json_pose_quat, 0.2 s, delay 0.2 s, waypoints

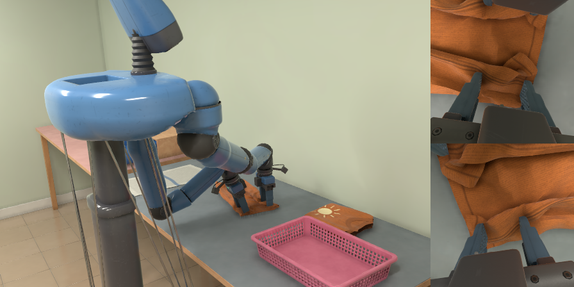R 609 154 26, 3 -1 -100, 24 97 0, 49. L 494 176 24, 30 -8 -95, -24 -97 1, 58. Base. Camera -490 -1222 759, 51 82 -25, 84 -54 -6
{"right": {"position": [0.609, 0.154, 0.026], "rotation": [0.017, 0.122, 0.992, -0.003], "gripper": 0.049}, "left": {"position": [0.494, 0.176, 0.024], "rotation": [0.022, 0.980, -0.120, 0.156], "gripper": 0.058}, "base": [0.000, 0.000, 0.000]}

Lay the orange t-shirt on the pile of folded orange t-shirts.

{"right": {"position": [0.609, 0.153, 0.025], "rotation": [0.018, 0.122, 0.992, -0.003], "gripper": 0.052}, "left": {"position": [0.494, 0.177, 0.024]}}
